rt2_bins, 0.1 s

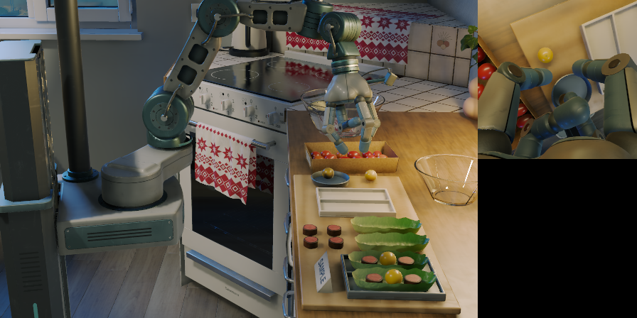R 548 -105 93, 6 -31 -95, -99 -17 -1, 30, tips 0 -22 158, 39 0 158, 0 26 158, 23 0 98. Base. Camera 14 -1456 566, 19 92 -33, 98 -20 0

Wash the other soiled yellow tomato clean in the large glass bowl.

0 117 133 127 129 128 116 207 128 128 128 128 128 128 128 128 128 128 128 128 128 128 128
